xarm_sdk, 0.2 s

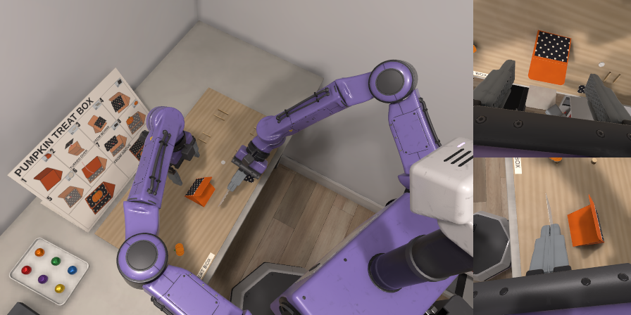R 449 18 120, -10 69 -72, 89 38 25, 0. L 565 106 163, -20 -9 -98, 44 -90 0, 94. Base. Camera 171 313 1074, 32 -34 -88, -61 -79 8
right.set_servo_cartesian([448.6, 17.6, 119.7, 161.1, -40.7, 125.7])
right.set_gripper_position(0)
left.set_servo_cartesian([565.1, 105.5, 163.3, -179.7, 12.8, 26.4])
left.set_gripper_position(850)
base.move(0.0, 0.0, 0.0)

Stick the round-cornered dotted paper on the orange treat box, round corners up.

right.set_servo_cartesian([449.0, 18.0, 119.6, 161.2, -40.7, 125.7])
left.set_servo_cartesian([564.2, 101.7, 137.3, -180.2, 9.8, 23.4])
